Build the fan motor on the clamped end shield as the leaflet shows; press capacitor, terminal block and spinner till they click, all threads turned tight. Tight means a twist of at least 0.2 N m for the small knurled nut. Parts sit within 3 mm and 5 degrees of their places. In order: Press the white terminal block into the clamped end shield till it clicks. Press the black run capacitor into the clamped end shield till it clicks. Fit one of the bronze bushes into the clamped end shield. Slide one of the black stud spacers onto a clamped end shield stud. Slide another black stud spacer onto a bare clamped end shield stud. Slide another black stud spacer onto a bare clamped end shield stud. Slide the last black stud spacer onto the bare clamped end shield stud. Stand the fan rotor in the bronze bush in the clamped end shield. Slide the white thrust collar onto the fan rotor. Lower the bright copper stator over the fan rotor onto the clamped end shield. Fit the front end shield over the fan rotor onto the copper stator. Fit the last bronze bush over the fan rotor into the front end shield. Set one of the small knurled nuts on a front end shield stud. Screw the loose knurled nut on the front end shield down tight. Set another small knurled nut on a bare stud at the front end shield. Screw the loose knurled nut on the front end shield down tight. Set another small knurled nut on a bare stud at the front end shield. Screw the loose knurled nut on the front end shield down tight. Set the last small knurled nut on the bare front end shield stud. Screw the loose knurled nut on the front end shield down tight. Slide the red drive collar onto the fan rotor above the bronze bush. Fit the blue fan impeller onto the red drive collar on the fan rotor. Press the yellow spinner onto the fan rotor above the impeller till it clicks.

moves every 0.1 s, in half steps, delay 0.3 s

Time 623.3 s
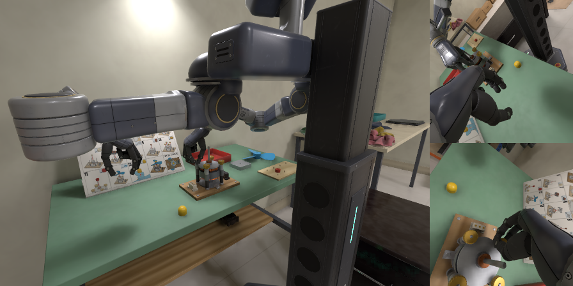C515 R480569435509599507404511473000t523548618i523553622m499560623r490540561l479540555e553539492 L428558388500600501404500471040t515481624i524426625m507426625r490460566l478461559e440511320

R515500517503566499500t497518489i497479491m502484492r500501498e467500480
R516500513503566499500t495515492i498480492m502488494l500501499e465502475
R519500512501562498500t494512494i501482494m501489495r499501499l500501499e466502473
R519502508501538498500t492509495i500484494m500489495r499501499
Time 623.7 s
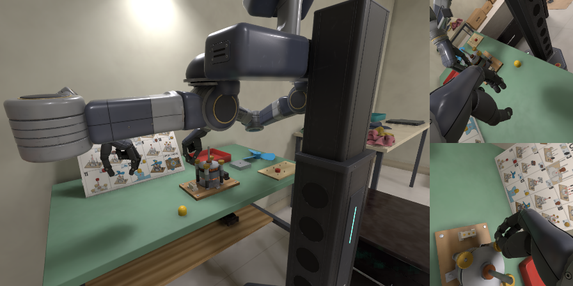C515 R478569437511599502403511521000t525554617i522559625m503554622r490541558l479541552e547539489 L427559388500600500404500471040t515481624i524426625m507426625r490460566l478461559e440511320

Rt490506498i497485495m502491497r499502499
R514502503502504496500t488502500i499488496m502493497
Rt487499502i499490497m500494498
Rt486495502i499492497m500496498
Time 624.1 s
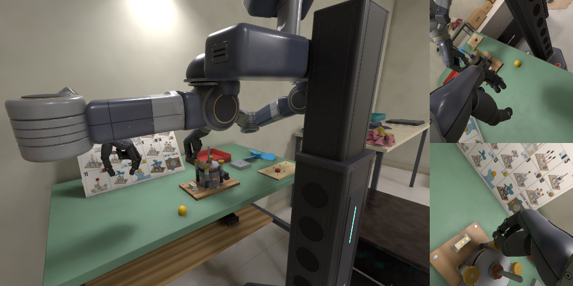C515 R479568439511599497418510557000t530554617i523558625m504555623r490542556l478542551e541539485 L428559388500600500404500471040t515481624i524426625m507426625r490460566l478461559e440511320

R514504502501498498500t490493504i499493498m500497499
R512504498501490498500t489488504i500497498m500500499r500499502l500499501
R510504496501482498500t488480506i500504499m500507500r500499503l500499503
R511504494501484498500t489473507i500508500m500511501r500499506l501497506
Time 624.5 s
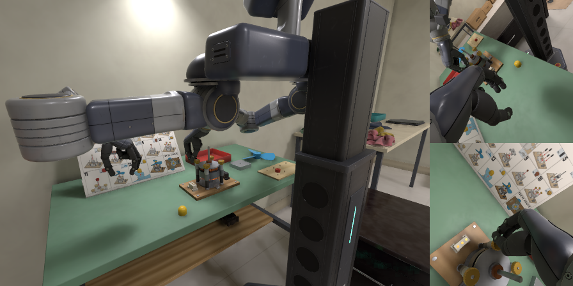C515 R479568439511599497420511558000t530553618i524558626m506556624r489543556l478542551e540539484 L428559388500600500404500471040t515481624i524426625m507426625r490460566l478461559e440511320

R510502496501484498500t489470508i500508500m501511501r500499505l501498507
R513498494502460496500t486466508
R514494497502432496500t484466506m500502500r500500502
R515496500501420498500t482465505r500500502e548494535
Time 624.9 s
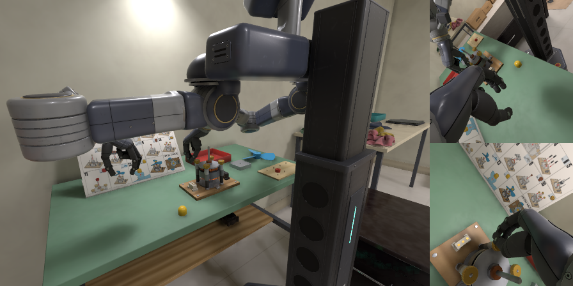C515 R478568438511599499415510551000t528552617i524562625m506562624r490542559l478540554e541539485 L428559388500600500404500471040t515481624i524426625m507426625r490460566l478461559e440511320

R507498499499416502500t490490500r500500502e546494530
R503506497500416500500t500507500
R503510497500422500500t503511500r500499501
R503506499499452502500t504510500r500499501
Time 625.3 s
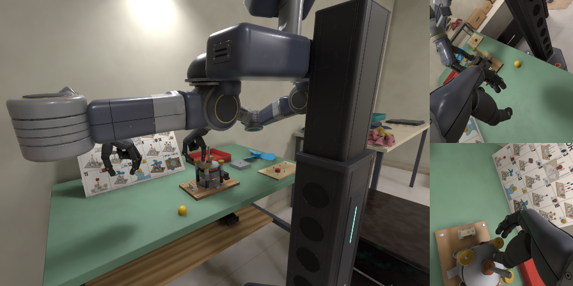C515 R480567437512599504401512511037t513516625i524568625m506568625r490542563l478539559e548538490 L428558388500600500404500471040t515481624i524426625m507426625r490460566l478461559e440511320

hold
Rr500500501
Rr500500501
Rt501505499i500496500m500497500
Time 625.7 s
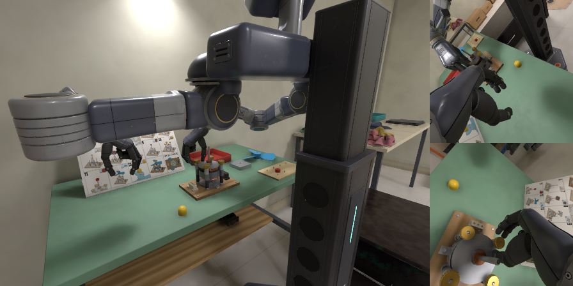C515 R480569437508599510409511460029t514523625i524568625m506568625r490541565l478539559e554538493 L428559388500600500404500471040t515481624i524426625m507426625r490460566l478461559e440511320

R503500499498502499500t501511499i500489500m500489500
R503500499498504499500t501511497i499496499m500496499r500500499
R502498501500506500500t503525491i498492496m500492495r500500497l500501498
R502498501500506500500t505539481i497486493m499486491l501500497
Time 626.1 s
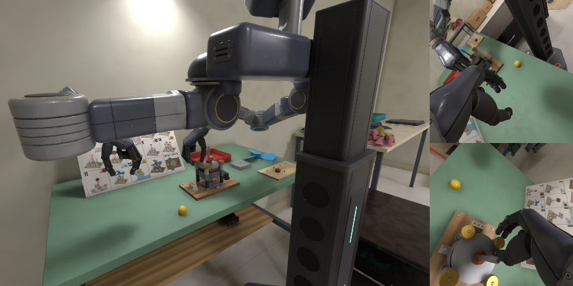C515 R480569437508599510409511460024t515527624i524566625m506566625r490540566l479539559e555539493 L428558388500600500404500471040t515481624i524426625m507426625r490460566l478461559e440511320

R501498498499506502500t505540479i498483493m499483491r500500497l501501497
R498496499499510502500t505540479i497481492m499481491r500500497l501501498
R497496503502530501500t503539480i497482493l501501498
R496496505502552501500r500500497l500500498e481492494
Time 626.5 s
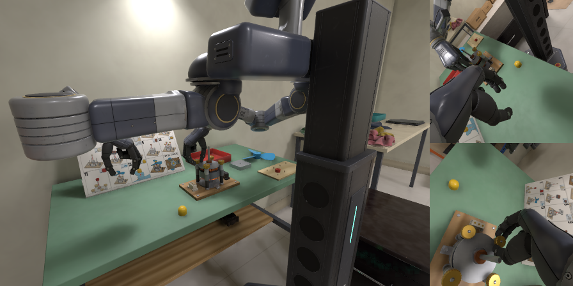C515 R481569437509599509408512463015t516532623i523562624m506563624r490540563l479539557e555539493 L428558388500600500404500471040t515481624i524426625m507426625r490460566l478461559e440511320

R496496509502564501500l500500498
R497496514502568501500t506540479i498485494r500501497l500500498
R498496516502568501500
R501496520502568501500i498487495m499479490r500501498l500501498e464496481
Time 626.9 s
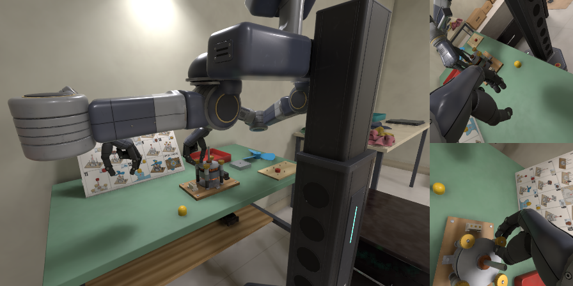C515 R480569437511599506401512489014t513532623i523559624m506563624r490540560l479540554e553539492 L428558388500600500404500471040t515481624i524426625m507426625r490460566l478461559e440511320

R504496521502570501500e463496479
R505496519502566501500t513539479m499478489r500501498e463498474
R505496519503542499500
R506496517503518499500t517538480i496488494m497477488r500501499
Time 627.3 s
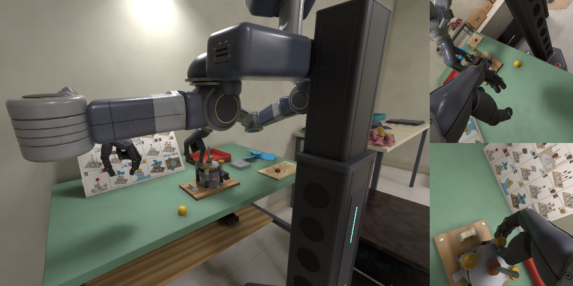C515 R480569437512599500407511536012t508533623i525557624m507564624r490541557l478541552e546539488 L428559388500600501404500471040t515481624i524426625m507426625r490460566l478461559e440511320

hold
Rt514538480i495488494m499480491
Rt510528488i496489496m505488495
R498496514504496500500t503509497i498495498m502497498
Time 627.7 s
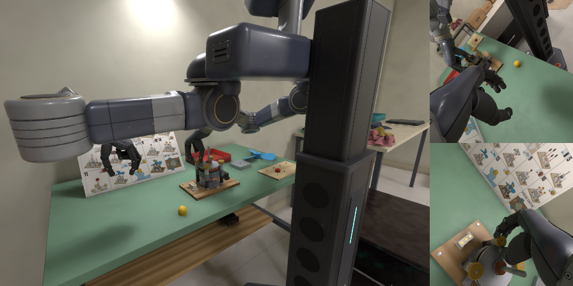C515 R480569437511599496418511556010t505535622i526557623m501563624r490542556l478541551e541540484 L428559388500600501404500471040t515481624i524426625m507426625r490460566l478461559e440511320

R494498509503488499500t499497500i498498499m498500499
R495496507503492499500t499496500i498500499m499503500
R497494507t499497500i499502500m498504501
Rt500497499i499503500m498505500
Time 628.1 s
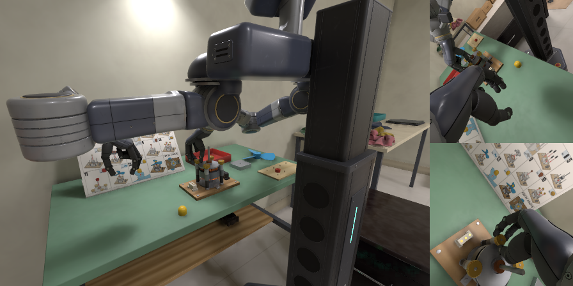C515 R481569437512599498416511553010t506535622i528559624m501562623r490542556l478541551e542540485 L428558388500600500404500471040t515481624i524426625m507426625r490460566l478461559e440511320

R502492501500500500500t505487501i500513501m501514501r500500503l500500503
R503474497t509483501i499515501m502514501r500499504l500499503
R503454497t508488501i498512501m504508501r500498507l501498506e485458509
R506426500500496500500t504496501m504501501r500499504e485416522
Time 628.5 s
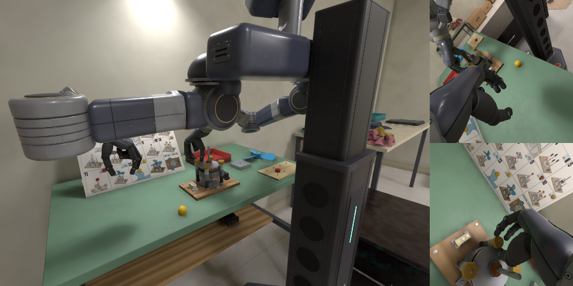C515 R480568438512599499415511551020t505529622i526562624m499567623r490542556l478541551e541539485 L428559388500600500404500471040t515481624i524426625m507426625r490460566l478461559e440511320

R517408505500492500500t502501501i499502501m504499501r500500503l500500503e497392533
R539422509499480502500r500500502l500500502e528404542
R559452515499470502500l500500502e560432548
R568486519499464502500i499500500r500500502e580478548
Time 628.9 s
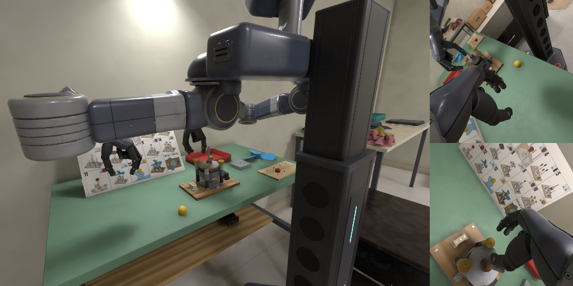C515 R480556438512599499414511549047t514515624i524576625m504577625r490541563l479539557e539529487 L428559388500600500404500471040t515481624i524426625m507426625r490460566l478461559e440511320

R568512519499462502500r500500502
R568526519499462502500
R568528519499464502500
R569528517499464502500
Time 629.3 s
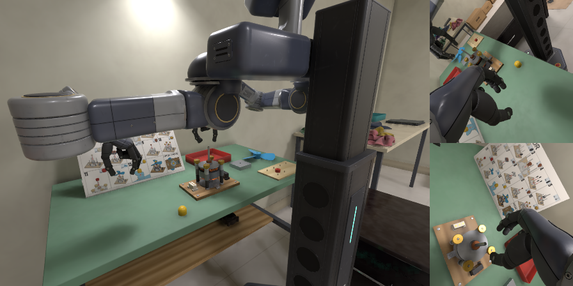C515 R493548442510599502405509528046t515516624i524577626m506577626r490541565l479539559e550515497 L428558388500600500404500471040t515481624i524426625m507426625r490460566l478461559e440511320

R569528517499462502500
R568528519497462501500
R568528519497464501500e624544481
R569526517499464502500e624538471
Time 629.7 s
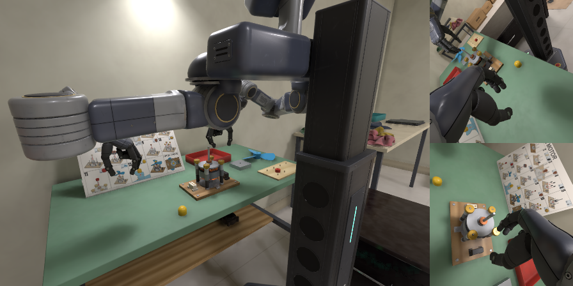C515 R507554446508600504400508500045t515516624i523577626m506577626r490541566l479539559e572525502 L428559388500600500404500471040t515481624i524426625m507426625r490460566l478461559e440511320

R569526517499462502500
R568528519497462501500
R567528521498462499500
R567528521500462500500
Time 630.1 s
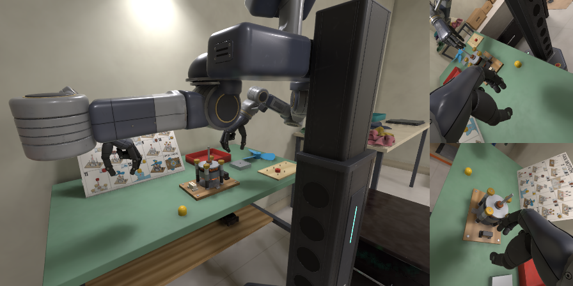C515 R521560450505600505404506472045t515516624i523577626m506577626r490541566l479539559e600535499 L428558388500600500404500471040t515481624i524426625m507426625r490460566l478461559e440511320

R568528519499462502500
R568528519497462501500
R568526519498462499500
R568526519498462499500
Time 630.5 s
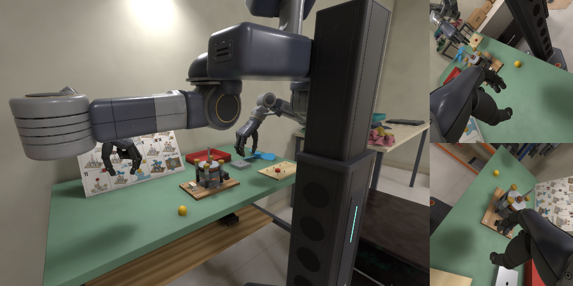C515 R536567454503600504416505446045t515516624i523577626m506577626r490541566l479539559e622543485 L428558388500600500404500471040t515481624i524426625m507426625r490460566l478461559e440511320

R566528518498462499500
R566528518498462499500e533490466
R567528521498462499500e531486472
R567528521498462499500e528476479
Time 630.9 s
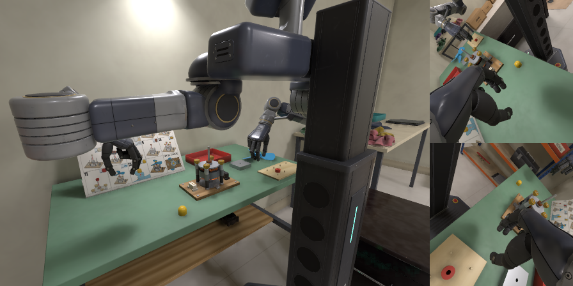C515 R550573458501600503434503425045t515516624i523577626m506577626r490541566l479539559e635545471 L428558388500600500404500471040t515481624i524426625m507426625r490460566l478461559e440511320

R564526517498464499500e529456492
R552522515498470499500e526444504
R537516511500478500500e516450509
R519508506e509472504
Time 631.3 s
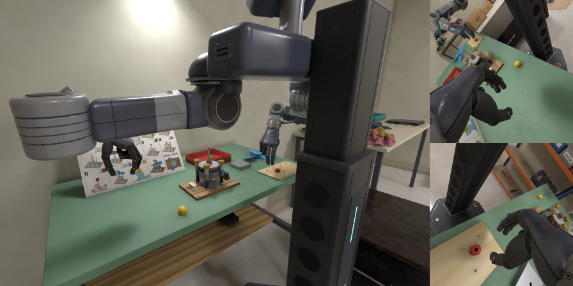C515 R565579462500600501458501409045t515516624i523577626m506577626r490541566l479539559e642542463 L428558388500600500404500471040t515481624i524426625m507426625r490460566l478461559e440511320

hold
R503498499501500498500
hold
R501502498t500504500i500496500m501495500
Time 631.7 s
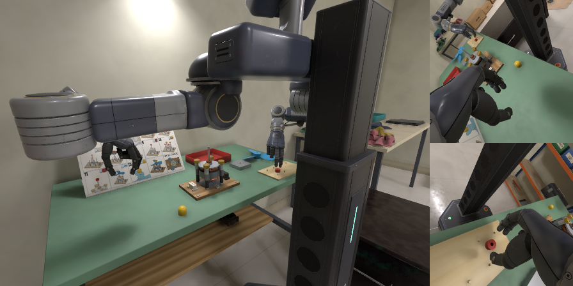C515 R571582464500600500470500405045t515516624i523577626m506577626r490541566l479539559e646533464 L428559388500600500404500471040t515481624i524426625m507426625r490460566l478461559e440511320

R500516500t500505500i500495500
R500528500t500505500i500495500m500494500
R501532498t500505500i500494500m500494500
R501528498t500504500i500494500m500494500
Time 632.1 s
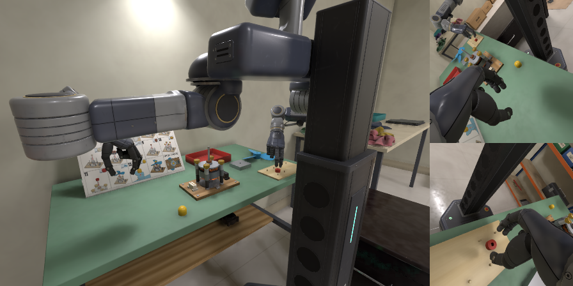C515 R571583464500600501470501405041t515518625i523575626m506575626r490541566l479539559e646533464 L428558388500600500404500471040t515481624i524426625m507426625r490460566l478461559e440511320

R501522498t500504500i500494500m500494500
R501516498t500505500i500494500m500494500
R500508500t500505500i500494500m500494500
Rt500505500i500494500m500494500
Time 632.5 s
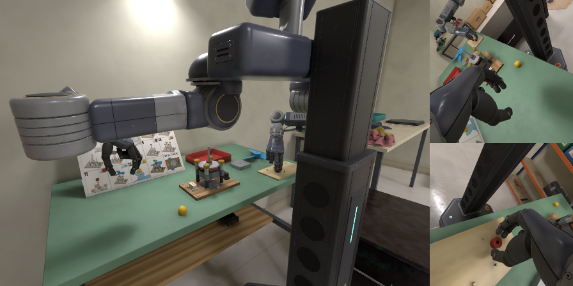C515 R571589464501600501470501405028t515524625i523567626m507567626r490541566l479539559e645536463 L428558388500600500404500471040t515481624i524426625m507426625r490460566l478461559e440511320

R503500499t500505500i500494500m500494500
Rt500502499i500498499m500498499
Rt500507498i500498499m500497498r500500499l500500499
Rt501512496i499496498m499496497r500500497l500500497
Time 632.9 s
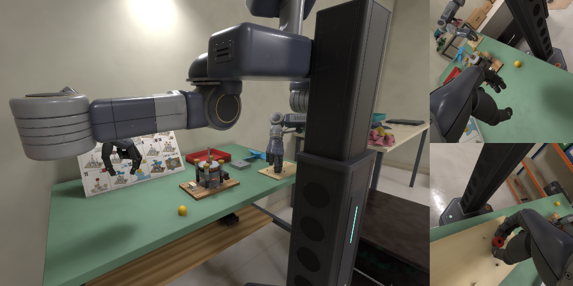C515 R571591464500600501470501405018t515528625i524561626m507561626r490541566l479539559e645537463 L428558388500600500404500471040t515481624i524426625m507426625r490460566l478461559e440511320

Rt501514496i499495498m499495497l501500497
R501496498r500500497
R501480498t501510497m500494498r500500497l501501498
R498458499t500508499i499495499m500495499l500500498
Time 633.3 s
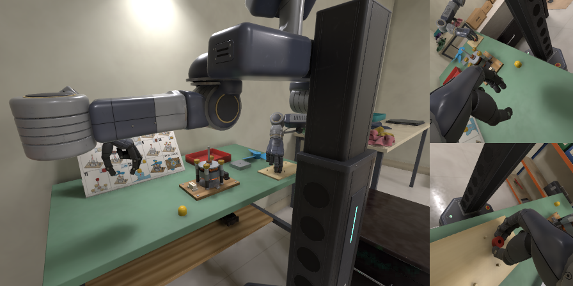C515 R571591464500600501470501405016t515529624i524560625m506561625r490541564l478539558e645537462 L428558388500600500404500471040t515481624i524426625m507426625r490460566l478461559e440511320

R485434494r500500497l500500498e493476527
R467418486t500509498m500495498l500500498e483472547
R441428476t501511497m500495498r500500497l500501498e461480570
R418444469t501512496i499495498m500494497l500501498e436490588
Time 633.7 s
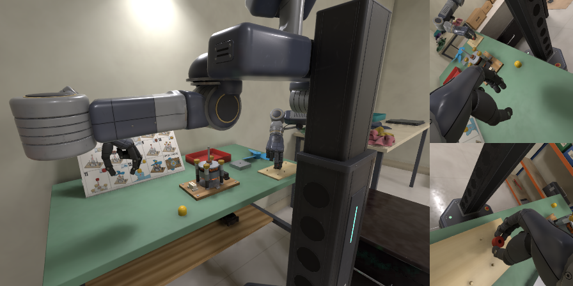C515 R570584464500600501470501405017t515529624i524560625m506561626r490541561l479540555e645535463 L428558388500600500404500471040t515481624i524426625m507426625r490460566l478461559e440511320

R407452464t501513496i499494498r499501498l500501498e416490595
R405454462e405484591
R405454462499502502500t501512497r500501499l500501499e393476582
R405454463r500501499e387474571
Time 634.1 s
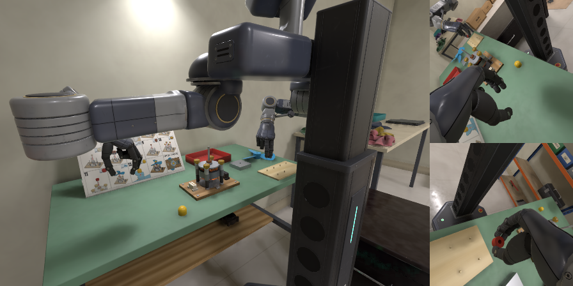C515 R556569459501600501470501405016t515529624i523560625m506560625r491541558l479541552e637531478 L428558388500600500404500471040t515481624i524426625m507426625r490460566l478461559e440511320

R407454464e382470558
R407454464e378466545
R405454463499502502500e379464533
R407454464e380462518
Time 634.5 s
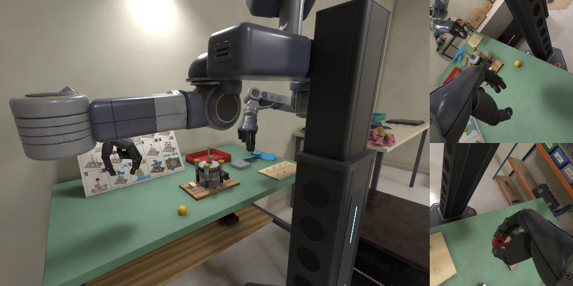C515 R535559451501600501470501405016t515529624i523560625m506560625r490542557l478542551e613525497 L428558388500600500404500471040t515481624i524426625m507426625r490460566l478461559e440511320

R407456464e387462508
R408458465e391462497 Le498496504
R408466465499502502500
R414482467
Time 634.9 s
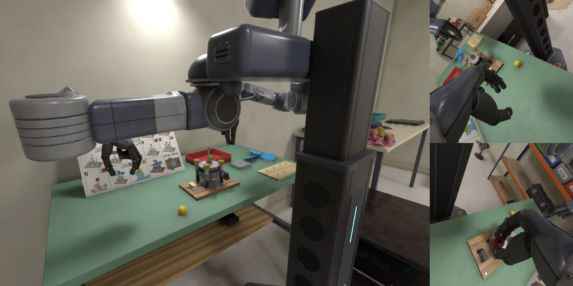C515 R514549443501600501469501405016t515529624i523560625m506560625r490542556l478542551e586517505 L428559388500600500404500471040t515481624i524426625m507426625r490460566l478461559e440512320

R444514477e447498487
R478536491
R498528499
Rt501510497i499495498m500495498r500501499
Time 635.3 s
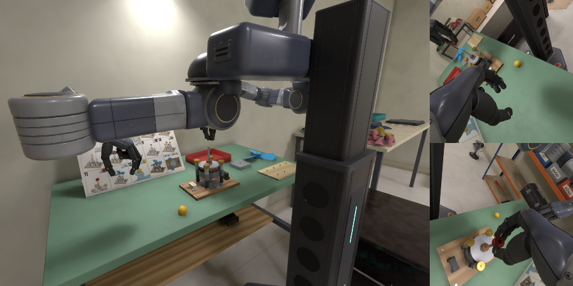C515 R494544436501600500468501405016t515529624i523560625m506560625r490542556l478542551e563510502 L428559388500600500404500471040t515481624i524426625m507426625r490460566l478461559e440511320

Rt501509498i500496499
R503500499
hold
Ri499496499
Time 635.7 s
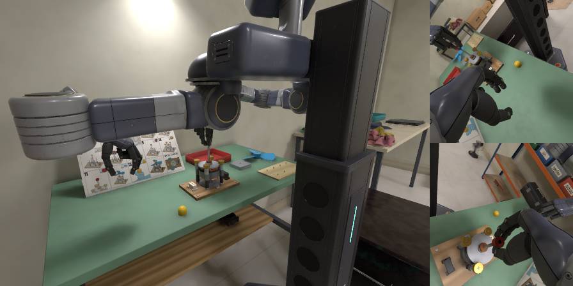C515 R492549436500600500468500405016t515529624i523560625m507560625r490543556l478542551e561512501 L428558388500600500404500471040t515481624i524426625m507426625r490460566l478461559e440511320

R504502502
R504504502499500502500
R503506499
R503508499
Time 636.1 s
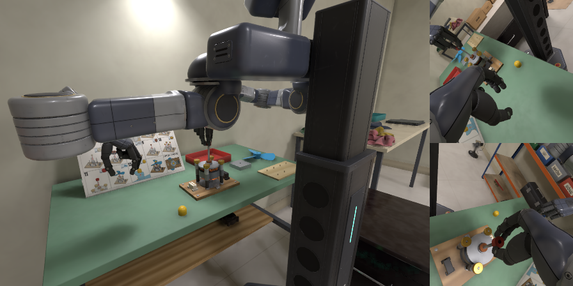C515 R492549436500600500468500405016t515529624i524560626m507560625r490543556l478542551e561512501 L428559388500600500404500471040t515481624i524426625m507426625r490460566l478461559e440511320

R503508499
R503506499
R503504499
hold
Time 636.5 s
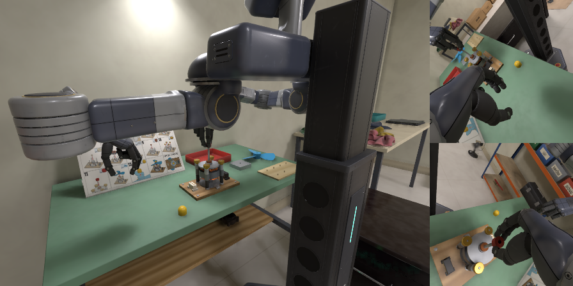C515 R492551436500600500468500405017t515529624i524560626m507560625r490543556l478542551e561513502 L428558388500600500404500471040t515481624i524426625m507426625r490460566l478461559e440511320

hold
hold
R503518499
R503540499
R504554500e507530499
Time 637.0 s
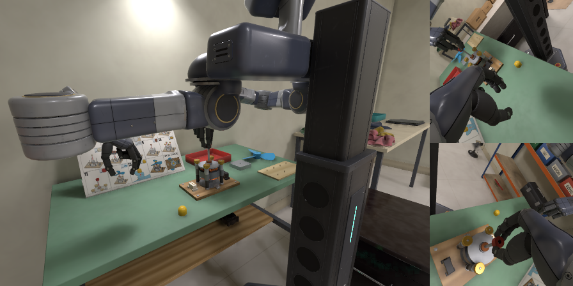C515 R492552436500600500468500405017t515529624i524560626m507560625r490543556l478542551e561514502 L428558388500600500404500471040t515481624i524426625m507426625r490460566l478461559e440511320

R504554500499500502500e509526499
R503540499
R503522499
R502508501
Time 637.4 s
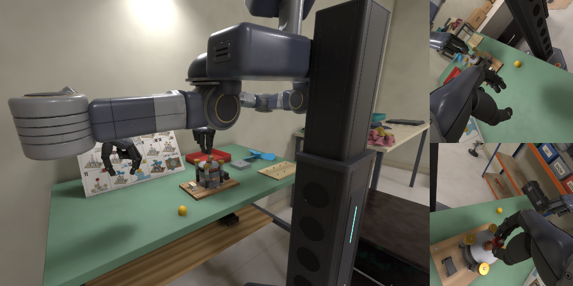C515 R492559436500600500468500405017t515529624i524560626m507560625r490543556l478542551e562518501 L428558388500600500404500471040t515481624i524426625m507426625r490460566l478461559e440511320

hold
hold
Rt501508498m500497499
R502498501t500503500i500499500m500499500
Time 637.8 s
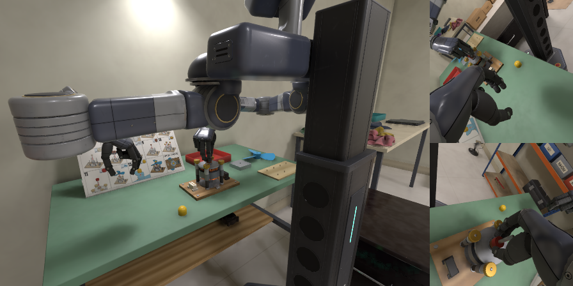C515 R492565435499600500468499405016t515529624i524560626m507560625r490543556l478542551e563521501 L428558388500600500404500471040t515481624i524426625m507426625r490460566l478461559e440511320

Rt500499500i500501500m500501500
R503496499t500498500i500502500m500502500
R503488499t500497500i500503500m500503500
R503478499t500496500i500504500m500504500
R504476500t500496500i500508500m500507500r500498504l501498502
R504478500t500499500i500506500r500499504l501497503
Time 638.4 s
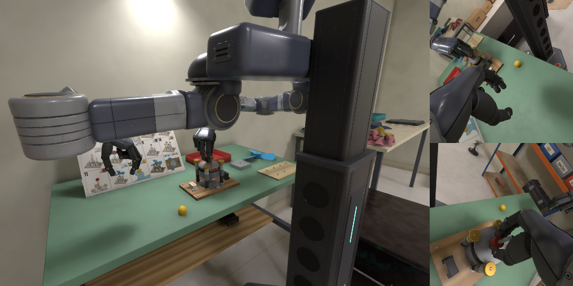C515 R492564436499600500468499405021t515526625i524562626m507562626r490543556l478542551e563521501 L428559388500600500404500471040t515481624i524426625m507426625r490460566l478461559e440511320

R503486499r500498507l500499504
Rl500499503
Rr500500504
Rm499500500r500500502l500500502
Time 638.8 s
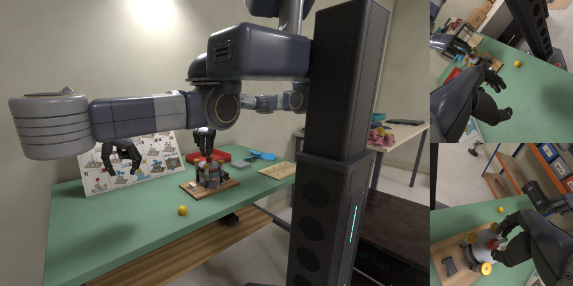C515 R492560436499600500468499405031t515523625i524569626m507569626r490541559l479539553e563519501 L428558388500600500404500471040t515481624i524426625m507426625r490460566l478461559e440511320

R504496500t500497500i500503500m499503500r500500502l500500502
R506478502500502500500t500489500i500512500m500511500e503482503
R508456507500504500500t500489500m500511500r500500501l500500502
R522446526500514500500
